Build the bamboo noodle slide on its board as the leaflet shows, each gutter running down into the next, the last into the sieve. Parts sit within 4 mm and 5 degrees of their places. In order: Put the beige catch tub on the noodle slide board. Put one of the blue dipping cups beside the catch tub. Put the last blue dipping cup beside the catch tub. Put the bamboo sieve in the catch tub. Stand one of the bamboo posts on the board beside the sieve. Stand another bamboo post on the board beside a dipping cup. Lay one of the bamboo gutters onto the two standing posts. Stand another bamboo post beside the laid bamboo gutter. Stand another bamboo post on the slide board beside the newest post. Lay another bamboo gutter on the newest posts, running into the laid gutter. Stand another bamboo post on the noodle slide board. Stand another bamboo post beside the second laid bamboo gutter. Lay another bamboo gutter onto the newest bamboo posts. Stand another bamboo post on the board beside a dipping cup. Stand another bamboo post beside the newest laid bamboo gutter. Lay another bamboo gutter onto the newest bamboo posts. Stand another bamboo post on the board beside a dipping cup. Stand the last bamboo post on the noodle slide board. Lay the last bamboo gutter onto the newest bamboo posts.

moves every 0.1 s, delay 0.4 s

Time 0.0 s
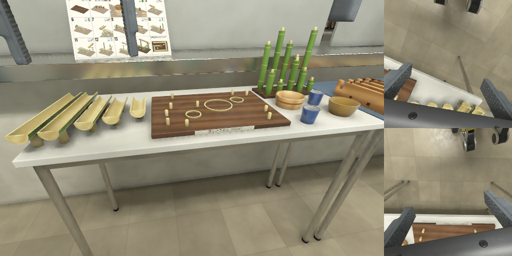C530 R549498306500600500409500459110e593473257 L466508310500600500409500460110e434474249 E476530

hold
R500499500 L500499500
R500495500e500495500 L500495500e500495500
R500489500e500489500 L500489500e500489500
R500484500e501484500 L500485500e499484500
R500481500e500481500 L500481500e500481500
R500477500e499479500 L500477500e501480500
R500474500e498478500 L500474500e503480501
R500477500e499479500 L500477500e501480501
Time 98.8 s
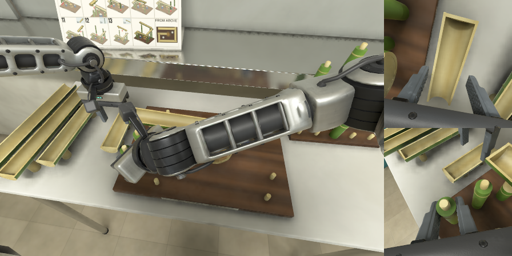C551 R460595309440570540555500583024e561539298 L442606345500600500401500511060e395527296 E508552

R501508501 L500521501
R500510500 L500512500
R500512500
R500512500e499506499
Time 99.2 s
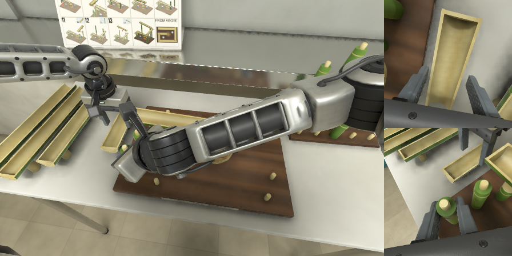C551 R460596309440570540555500583025e561539298 L442614345500600500401500512060e396530297 E508552

R500509500e499504499
R500504500e500503499 L500500500
R500502500e500501500
R500502500500500500500
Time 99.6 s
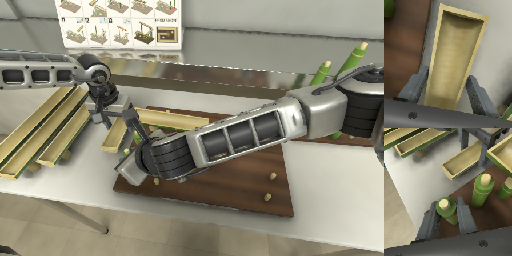C551 R460601309440570540555500583025e561543297 L442617345500600500401500512060e397531298 E508552

hold
R500502500500500500515 L500500500500500500460
L500500500500500500460
L500500500500500500460
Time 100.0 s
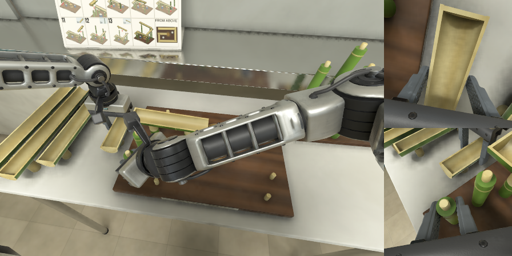C551 R460601309440569540555500583025e561543297 L442617345500600500401500512060e397531298 E508552

R500500500 L500500500500500500490
L500499500500500500490
R502497499 L500496500500500500490
R505494497 L500491500
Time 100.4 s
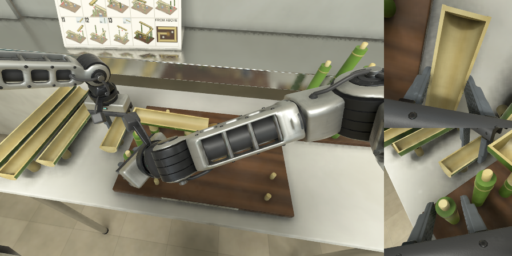C551 R460602309440570540555500583040e561543297 L442617345500600500401500512050e397531298 E508552

R509490494 L500483500
R514485492 L500475500
R523479492500501500500e523484500 L500468498
R533477493500503500500e531480498 L500464495
R542481500500505500500 L499460489499501500500
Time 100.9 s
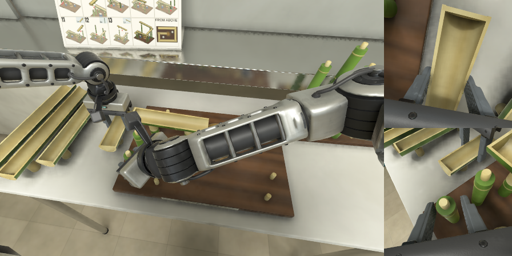C551 R461600308440570540555500583040e564542297 L442614345500600500401500512050e396529297 E508552

R548487508500506500500 L499458483
R551490512500507500500e547487483 L505461477500501500500e488483487
R551491513500507500500e547483479 L513466472
R550491513500507500500 L523476469499501500500
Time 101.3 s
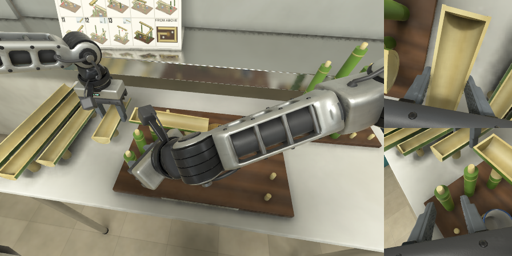C551 R473591305441569542558500582040e577535296 L442600343500600500401500512050e392524294 E508552

R550490513500508499500 L531486468
R551490513499508499500e539485468 L535490469
R551491513499507500500e538482463 L534492470500501500500
R551492513500507500500e534485461 L527501475
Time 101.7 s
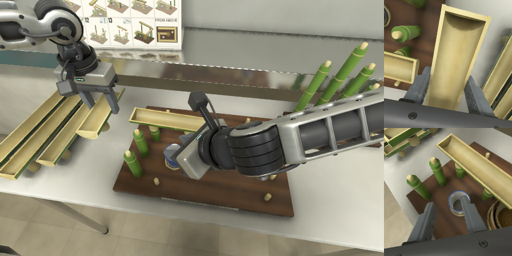C551 R496586310446569548566500575040e598529286 L445583333500600501401500513050e388518290 E508552

R551492513500507500500e530488459 L519510483
R551492513500508500500e526491458 L510509491
R551493514500508500500e522491459 L503503498
R551494513500507499500e516493462
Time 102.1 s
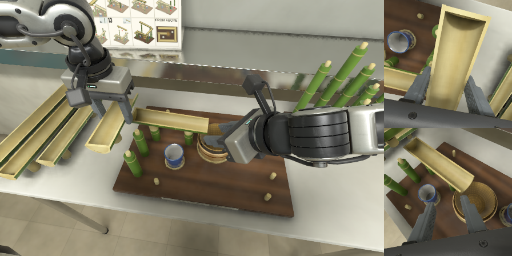C551 R518582315451569553574500567040e614523270 L460580319500600501401500515050e393516294 E508552

R551495513500507499500e514496463
R552496513500508500500e511499465
R552496513500508500500e510504466
R552497513500508500500e506509472
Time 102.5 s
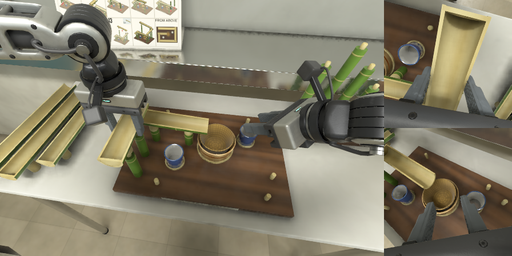C551 R541579321458569558581500558040e624519252 L463582316500600500401500515050e395516296 E508552

R552498513500507499500
R552498512500507499500
R552498512500507500500
R552500513500508500500
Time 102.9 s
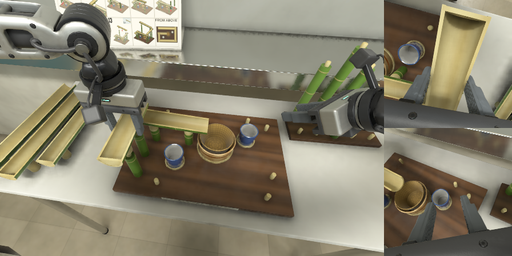C551 R564577326465569563587500549040e628520237 L463582316500600500401500515050e395516296 E508552

R552500513500508499500
R552500513500507499500
R552500512500507500500
R552501512500508500500
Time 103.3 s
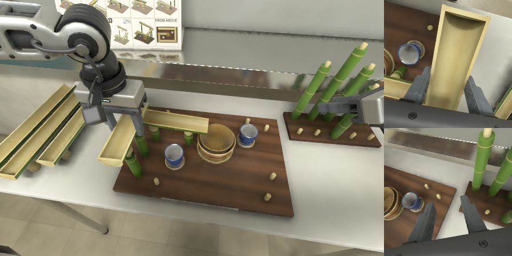C551 R587576332472569566592500539040e629523230 L463582316500600500401500515050e395516296 E508552

R552501513500508500500
R551502514500507499500
R547504515500507499500e497496517
R531511519500505500500e497497523
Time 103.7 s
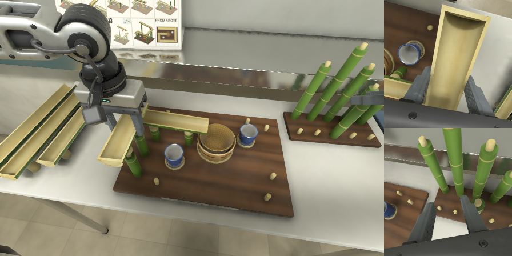C551 R610576337480569569596500528040e629523229 L463582316500600500401500515050e395516296 E508552

R514515520e496500525
R503512512500501499500
R500504504
hold
